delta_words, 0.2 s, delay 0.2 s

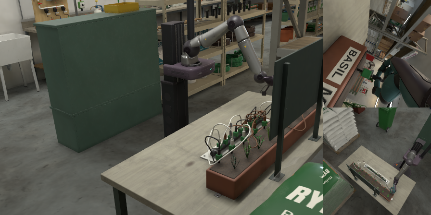R 740 690 1785, 45 28 -84, 88 0 47, 0, tips 17 36 106, 19 57 107, 7 45 62, -10 43 56, -22 42 51. Base. Camera 845, -2 38 93, 100 6 0

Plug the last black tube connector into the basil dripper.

R left 2 down 15 tipaway 1 close 1t502515492i504483487m500499501r500500500l501499501 B500500500
